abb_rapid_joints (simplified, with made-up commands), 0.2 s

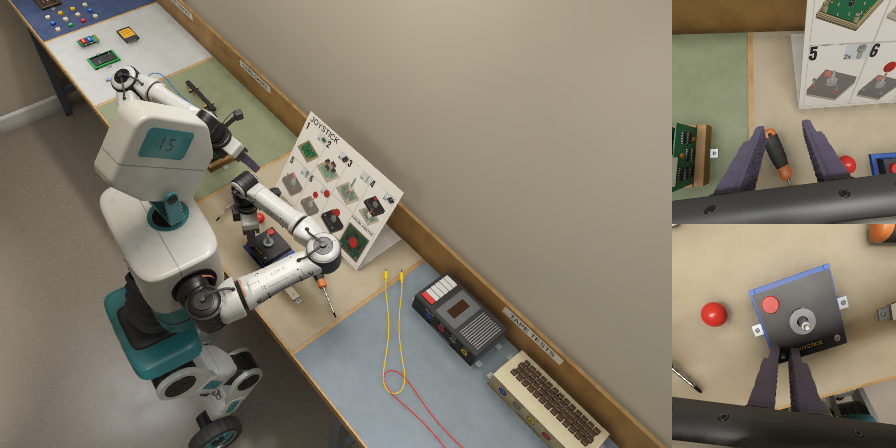R joints 97 10 -87 116 -82 91 127, 290 20 50, 0 0 -100, -36 -93 0, 14. L joints 127 65 -105 138 -92 82 84, 405 232 132, 47 -1 -88, 16 -98 10, 50. Torso joints 287. Base. Camera -99 -915 1483, 36 48 -80, 83 -55 5
T_ROB_R: MoveAbsJ [97.1,9.7,-86.8,115.8,-81.6,90.7,127.3], v10, fine, tool0;
T_ROB_R: g_MoveTo 13.9;
T_ROB_L: MoveAbsJ [127.1,64.8,-105.3,138.1,-92.3,81.8,83.8], v10, fine, tool0;
T_ROB_L: g_MoveTo 49.7;
Set_torso [286.8];
Set_base [0.0,0.0,0.0];

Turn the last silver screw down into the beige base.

T_ROB_R: MoveAbsJ [95.8,9.6,-85.7,115.6,-82.3,92.1,100.4], v30, fine, tool0;
Set_base [0.0,-0.1,0.0];
